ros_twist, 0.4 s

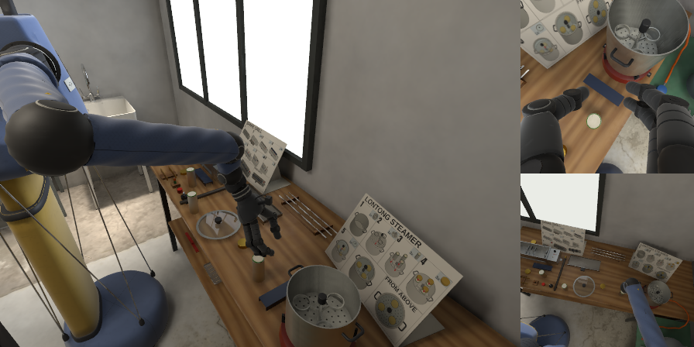R 630 -722 240, 32 -42 -85, -79 -61 1, 60, tips 0 -42 176, 15 41 178, -15 40 178. Base. Camera 296 -1335 916, 38 77 -51, 90 -44 -1

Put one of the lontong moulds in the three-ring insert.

twist: {linear: {x: -0.034, y: 0.161, z: -0.160}, angular: {x: 0.01, y: -0.01, z: -0.19}}
gripper: {position: 0.061}
thumb: {thumb_x: 0.000, thumb_y: 0.000, thumb_z: 0.000}
index: {index_x: 0.000, index_y: 0.000, index_z: 0.000}
middle: {middle_x: 0.000, middle_y: 0.000, middle_z: 0.000}
cmd_vel: {linear: {x: 0.000, y: 0.000}, angular: {z: 0.000}}
